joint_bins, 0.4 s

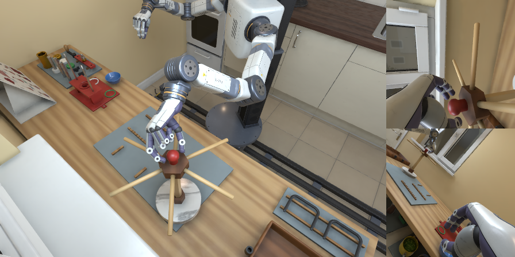R joints 46 45 -27 103 91 -59 -28, 585 -152 209, 28 41 -87, 41 76 50, 20, tips 15 29 124, 24 64 126, 6 64 125, -10 40 66, -21 39 60. L joints 78 57 -32 62 16 -83 -20, 589 720 348, -17 70 -69, -96 -28 -5, 44, tips 14 -17 124, 24 -76 126, 6 -76 125, -10 -41 63, -22 -40 56. Torso joints 607. Base. Camera 613 1040 850, -16 -60 -78, -97 25 0

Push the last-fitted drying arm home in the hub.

128 128 128 128 128 128 128 54 128 128 128 128 128 128 128 128 128 128 128 128 128 128 128 140 120 126 136 124 109 127 138 128 133 128 128 123 128 128 123 128 128 128 129 128 128 129 128 128 128 128
